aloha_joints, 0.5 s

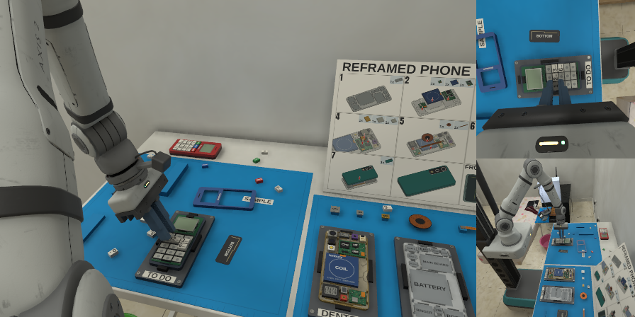R joints -31 39 124 -36 34 152, 426 134 44, 1 -37 -93, -100 -2 0, 10. Torso joints 537. Camera 0 -168 518, 80 27 -54, 29 -96 -6
[-0.538, 0.674, 2.169, -0.626, 0.588, 2.659, 0.09, 0.537]

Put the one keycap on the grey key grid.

[-0.538, 0.697, 2.166, -0.644, 0.573, 2.680, 0.07, 0.537]
